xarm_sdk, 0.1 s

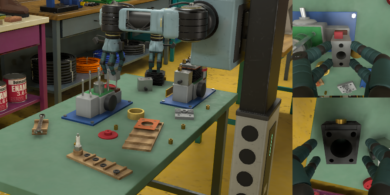R 479 -408 79, 0 0 -100, -34 94 0, 83, tips 19 -50 131, 19 50 131, -19 49 132, -19 -50 131. L 507 -51 145, 1 -1 -100, -2 -100 1, 28, tips 19 22 130, 19 -23 130, -19 -22 130, -19 22 130. Base. Camera -411 1529 648, 41 -85 -32, -90 -44 3
right.set_servo_cartesian([479.5, -407.7, 79.0, 179.8, 0.1, -160.1])
right.set_gripper_position(635)
right.move_thumb(18.6, -49.6, 130.9)
right.move_index(18.6, 50.0, 131.4)
right.move_middle(-18.6, 49.4, 131.6)
right.move_ring(-18.6, -49.6, 130.9)
left.set_servo_cartesian([507.2, -50.7, 145.4, 179.6, -0.4, -1.2])
left.set_gripper_position(217)
left.move_thumb(19.3, 22.1, 130.0)
left.move_index(18.6, -22.6, 130.4)
left.move_middle(-18.6, -22.3, 129.9)
left.move_ring(-18.6, 22.3, 130.4)
base.move(0.0, 0.0, 0.0)

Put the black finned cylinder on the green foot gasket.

right.set_servo_cartesian([479.3, -407.3, 62.3, 179.8, 0.2, -160.1])
right.set_gripper_position(634)
right.move_thumb(18.6, -49.7, 131.6)
right.move_index(18.6, 50.4, 131.4)
right.move_middle(-18.6, 49.8, 131.5)
right.move_ring(-18.6, -50.4, 131.6)
left.set_servo_cartesian([507.1, -51.0, 127.5, 179.5, -0.4, -1.1])
left.set_gripper_position(104)
left.move_thumb(19.4, 11.2, 127.0)
left.move_index(17.6, -3.5, 124.2)
left.move_middle(-19.6, -4.3, 123.9)
left.move_ring(-19.6, 3.3, 123.4)
base.move(-0.1, -0.2, 0.0)
